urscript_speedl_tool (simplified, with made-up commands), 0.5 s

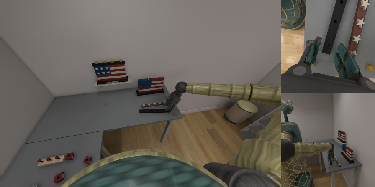R 243 662 516, -23 97 -1, -3 0 100, 46. Base. Head -12 44. Camera 727, 0 69 72, 100 0 0

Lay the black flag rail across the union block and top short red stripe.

speedl(in_tool([-0.018, 0.003, 0.068, 0.00, 0.00, 0.00]), a=5)
rq_move(149)
set_base([0.000, 0.000, 0.000])
set_head([0.00, 0.00])
